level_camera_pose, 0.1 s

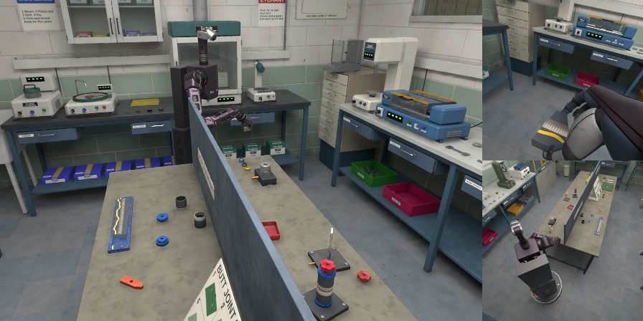R 35 708 2192, -10 88 47, 98 0 21, 32, tips 12 9 105, 13 70 105, 5 38 53, -9 36 47, -18 35 42. Base. Camera 812, 0 40 92, 100 1 0
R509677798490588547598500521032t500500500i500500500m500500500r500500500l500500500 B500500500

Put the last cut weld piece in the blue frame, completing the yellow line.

R508677798490588547598500521017t502521496i501479497r500499500 B452461502
